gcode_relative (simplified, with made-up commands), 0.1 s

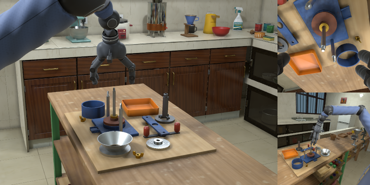R 713 -48 229, 18 31 -93, -86 50 0, 123, tips 0 -73 176, 15 72 178, -15 72 178. Base. Camera 207 -1338 616, 41 86 -30, 90 -43 2

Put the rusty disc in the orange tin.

G91 G1 X-0.4 Y-0.3 Z-5.5 A0.0 B0.0 C0.0 S121.3
M100 (thumb) 0.0 2.8 0.2
M100 (index) 0.0 -3.4 0.2
M100 (middle) 0.0 -3.5 -0.2
